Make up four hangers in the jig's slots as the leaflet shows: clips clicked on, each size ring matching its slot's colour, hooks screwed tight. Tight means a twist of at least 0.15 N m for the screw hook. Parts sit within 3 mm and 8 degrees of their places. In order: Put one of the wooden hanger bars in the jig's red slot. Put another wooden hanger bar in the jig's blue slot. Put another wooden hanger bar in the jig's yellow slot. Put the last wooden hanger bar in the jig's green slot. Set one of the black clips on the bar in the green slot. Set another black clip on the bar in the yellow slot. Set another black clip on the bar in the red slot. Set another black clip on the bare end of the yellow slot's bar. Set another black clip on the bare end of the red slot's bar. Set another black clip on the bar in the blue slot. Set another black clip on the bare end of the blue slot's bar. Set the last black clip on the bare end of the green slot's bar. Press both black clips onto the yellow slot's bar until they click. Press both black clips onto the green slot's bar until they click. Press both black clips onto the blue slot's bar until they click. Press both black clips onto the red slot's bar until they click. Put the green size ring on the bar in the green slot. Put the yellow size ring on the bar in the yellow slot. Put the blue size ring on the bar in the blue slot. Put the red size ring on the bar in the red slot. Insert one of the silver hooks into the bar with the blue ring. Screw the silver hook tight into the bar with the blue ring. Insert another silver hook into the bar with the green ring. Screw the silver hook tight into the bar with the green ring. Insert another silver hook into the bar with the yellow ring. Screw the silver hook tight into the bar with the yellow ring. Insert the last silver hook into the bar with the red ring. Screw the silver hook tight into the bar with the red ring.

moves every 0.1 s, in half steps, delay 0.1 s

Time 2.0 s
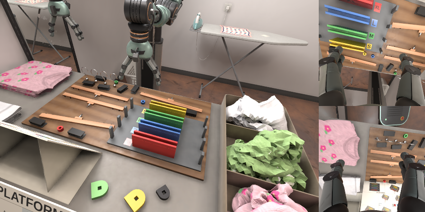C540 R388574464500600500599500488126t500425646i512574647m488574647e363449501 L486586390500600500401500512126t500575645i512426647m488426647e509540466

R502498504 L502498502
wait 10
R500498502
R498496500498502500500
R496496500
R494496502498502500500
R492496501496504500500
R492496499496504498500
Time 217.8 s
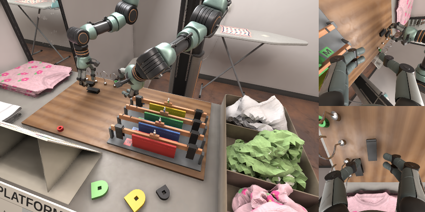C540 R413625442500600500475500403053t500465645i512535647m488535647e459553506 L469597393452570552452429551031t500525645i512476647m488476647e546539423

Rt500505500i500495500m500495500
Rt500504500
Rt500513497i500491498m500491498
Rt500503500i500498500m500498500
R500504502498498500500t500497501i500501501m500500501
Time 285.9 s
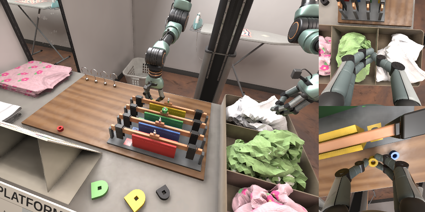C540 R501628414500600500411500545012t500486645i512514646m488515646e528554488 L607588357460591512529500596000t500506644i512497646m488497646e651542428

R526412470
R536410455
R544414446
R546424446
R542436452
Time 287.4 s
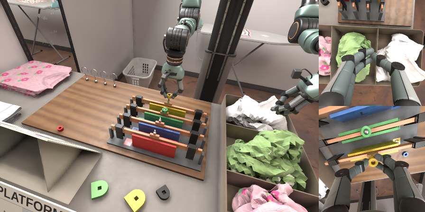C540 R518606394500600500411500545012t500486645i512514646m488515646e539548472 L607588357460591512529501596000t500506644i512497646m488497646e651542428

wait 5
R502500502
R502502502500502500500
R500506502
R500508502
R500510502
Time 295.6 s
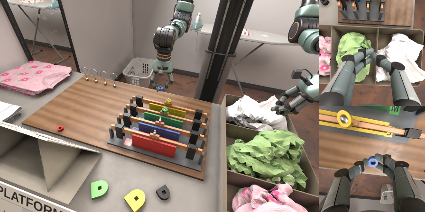C540 R511610416500600500400500509012t500485645i512514646m488515646e533556493 L607588357460591512529500596000t500506644i512497646m488497646e651542428

R543452505502504500500
R529466506502504498500
R516478505
R508490503500502500500
R502496502
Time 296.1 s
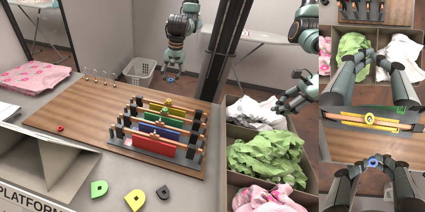C540 R520600417500600500401500512012t500485645i512514646m488515646e543556492 L607588357460591512529500596000t500506644i512497646m488497646e651542428

R500498502
hold
B500499501
B502494506
B506485516
B511474529
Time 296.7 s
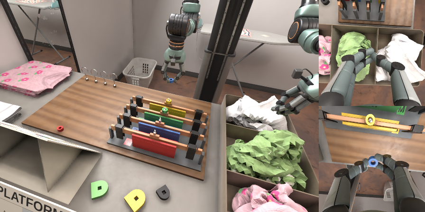C540 R520600416500600500401500511012t500485645i512514646m488515646e542556492 L608588358459591511528501596000t500506644i512497646m488497646e650542428

B514463539
B518454549
B521448556
B525443562
B525442563
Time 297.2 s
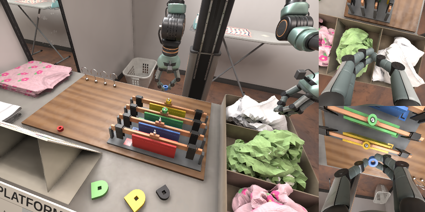C540 R512600399500600500400500494013t500485645i512514646m488515646e523556479 L609588357458591504511501599000t500506644i512497646m488497646e640541433

B526441565
B525443563
B522447558
B520452552
B517459545
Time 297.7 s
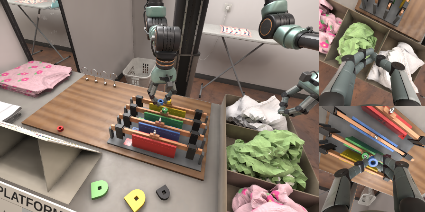C540 R508600374500600500404500471013t500485645i512514646m488515646e500556454 L611588355459591494487500599000t500506644i512497646m488497646e624541438

B513468536
B509478525
B504489512
Ri500494498m500492497
hold
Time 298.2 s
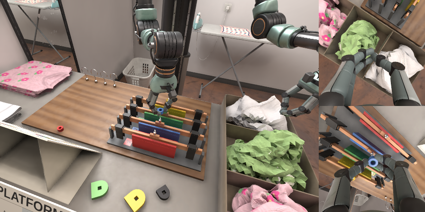C540 R508601363500600500408500461013t500485645i512514646m488515646e491556441 L613588355459591490477500597000t500506644i512497646m488497646e616542439

hold
hold
hold
hold
hold
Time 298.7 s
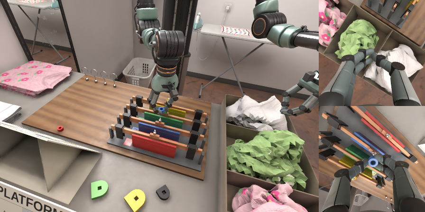C540 R508600364500600500408500461013t500485645i512514646m488515646e491556441 L613588356459591490477500597000t500506644i512497646m488497646e616542439

hold
hold
R500500502
R498508498
R496518494500498500500
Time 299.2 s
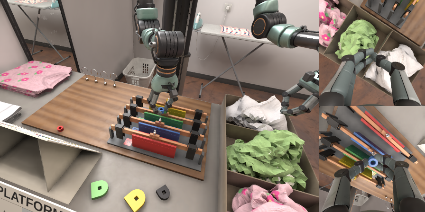C540 R508601364500600500408500461013t500485645i512514646m488515646e491556440 L613588356459591490477501597000t500506644i512497646m488497646e616542439

R496522496
R498518500
R500510502
hold
hold
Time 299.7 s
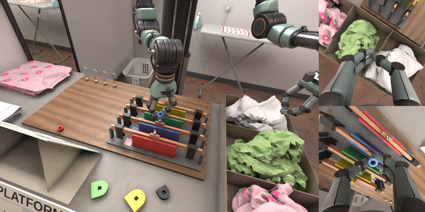C540 R508605363500600500408500461013t500485645i512514646m488515646e490556440 L613588356459591490477501597000t500506644i512497646m488497646e616542438

hold
R498500502
R500504502498500498500
R500506504
R500508504
R500510504
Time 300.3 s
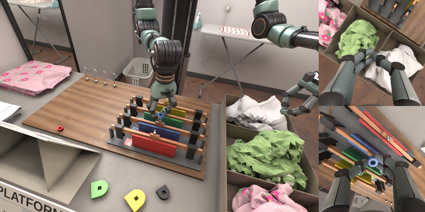C540 R508606363500600499408500461013t500485645i512514646m488515646e490557441 L613588356459591490477500597000t500506644i512497646m488497646e616542439

R500510502
R500510502
R498510502
R498510502
R500510502
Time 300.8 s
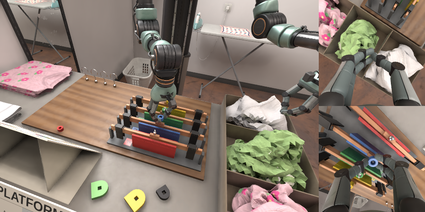C540 R508610363500600500408500461013t500485645i512514646m488515646e490557441 L613588356459591490477501597000t500506644i512497646m488497646e616542438

R500510502
R500510504
R498512502t500508497i500495499
R498508500t500506498i500496499m500494498
hold
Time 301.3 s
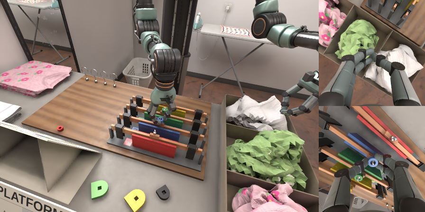C540 R508613363500600500408500461013t500485645i512514647m488515646e489557441 L613588356459591490477501597000t500506644i512497646m488497646e616542438

hold
hold
R500498504t500503499i500498500m500497499
Rt500501500i500499500m500499500
R500498502t500499500i500501500m500501500
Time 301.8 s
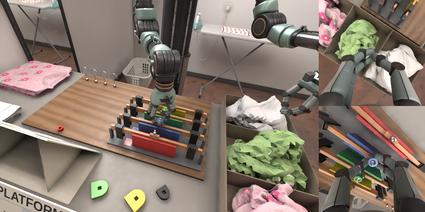C540 R508613363500600499408500461013t500484645i512514647m488515646e490557441 L613588356459591490477501597000t500506644i512497646m488497646e616542438

Rt500497500i500503500m500503500
Rt500496500i500504500m500504500
Ri500504500
Rt500497500i500504500
hold
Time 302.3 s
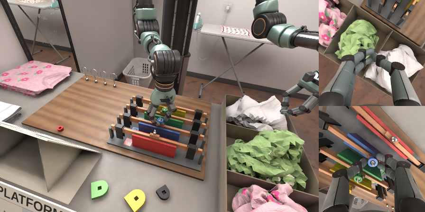C540 R508613363500600499408500461023t500480646i512519647m488520646e490557441 L613588356459591490477501597000t500506644i512497646m488497646e616542438

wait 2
R498494502
R498486502
R500476502t500497500i500502500m500503500
R500464502
R492454503t500498500
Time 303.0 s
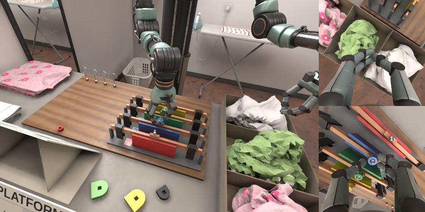C540 R508611363501600499408500461026t500478646i512521647m488520646e490557441 L613588356459591490477501597000t500506644i512497646m488497646e616542438

R480454502500498500500
R460468503502494500500
R438486507502492500500
R417506511504490500500
R399520514504488500500
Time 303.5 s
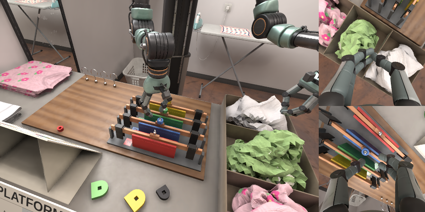C540 R500602364500600500410500457030t500476646i512523647m488523647e482557441 L613588356459591490477500597000t500506644i512497646m488497646e616542438

R389524517504486498500
R385520519506486498500
R381516520508488497500
R385514517506490498500 L500498502
R385512515504492498500
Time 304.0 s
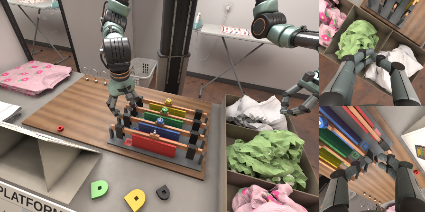C540 R470607368502600506416504447030t500476646i512523647m488523647e451551443 L613588356459591490477501597000t500506644i512497646m488497646e616542439

R385512515504494498500
R385510513502496498500
R384508509498498498500
R384504505
R384498503494502502500
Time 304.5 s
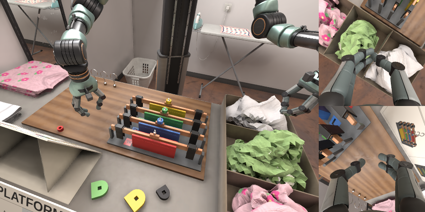C540 R435611371504600508419507442030t500476646i512523647m488523647e425533444 L613588356459591490477501597000t500506644i512497646m488497646e616542438

R388496501492504503500
R398500498490504505500
R413510497490504505500
R436522499494504504500
R462534499496502504500
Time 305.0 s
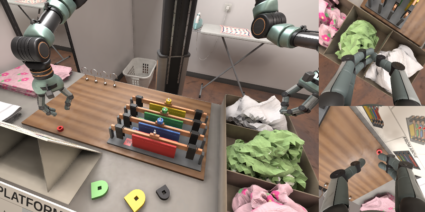C540 R409613370502600501417502445030t500476646i512523647m488523647e418525443 L613588356459591490477501597000t500506644i512497646m488497646e616541438

R486548501
R498548502
R502534504
R502520504
R502506504
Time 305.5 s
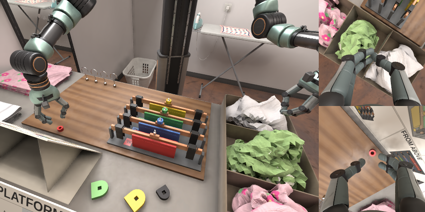C540 R403624370500600500416500445030t500476646i512523647m488523647e425531439 L613588355459591490477501597000t500506644i512497646m488497646e616541438

hold
hold
hold
R502510502
R500524502
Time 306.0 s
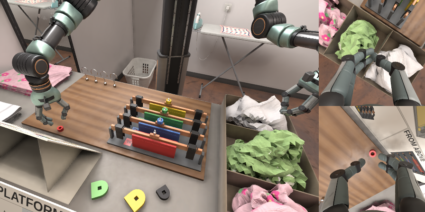C540 R403626370500600500416500445030t500476646i512523647m488523647e426533438 L613588356459591490477501597000t500506644i512497646m488497646e616541438

R502536502498498500500
R502542502
R502536502
R502524502t500505500i500495500m500496500
R502516504t500506500i500494500m500495500
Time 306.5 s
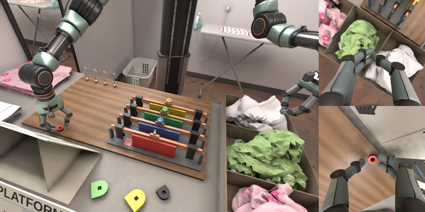C540 R403636370500600499417500445030t500476646i512523647m488523647e432536433 L613588356459591490477501597000t500506644i512497646m488497646e616541438

R502510504t500506500i500494500m500495500
R502504502t500506500i500494500m500495500
Rt500506500i500494500m500495500
Rt500506500i500494500m500495500
Rt500502499i500498499m500499500
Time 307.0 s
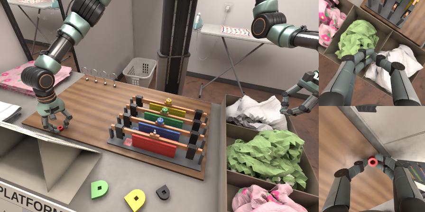C540 R404637370500600499417499445014t500484647i512515648m488516647e434537430 L613588356459591490477501597000t500506644i512497646m488497646e616541438

Rt500505498i500496498m500497499
Rt500509496i500493497m500495498
Rt500511496i500491497m500493497
Rt500511496i500492497
R500498502i500492497m500493497
hold
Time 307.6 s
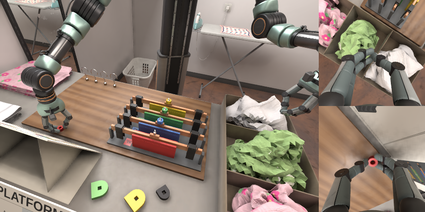C540 R404638370500600499417499445012t500485645i512514647m488515646e434537430 L613588356459591490477501597000t500506644i512497646m488497646e616541438

hold
R500488502
R500474502
R500456500
R504442500
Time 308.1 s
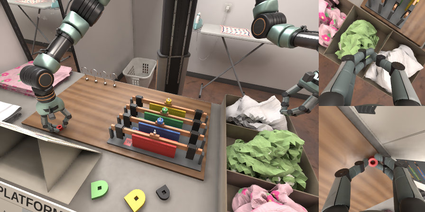C540 R403636369500600499417499445012t500485645i512514647m488515646e433536432 L613588356459591490477500597000t500506644i512497646m488497646e616542438

R522442498500498498500
R546446494504498496500
R576456492505496494500
R599464488507494493500
R611472485507494493500
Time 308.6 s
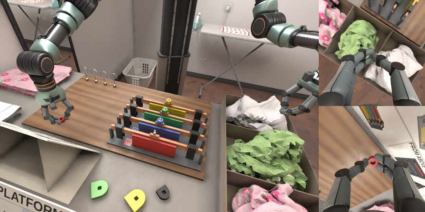C540 R413622368502600501418502443012t500485645i512514647m488515646e426533440 L613588356459591490477501597000t500506644i512497646m488497646e616541438

R615472481506494496500
R615470481506494498500
R617466479
R613466477502498500500
R611464477500500502500
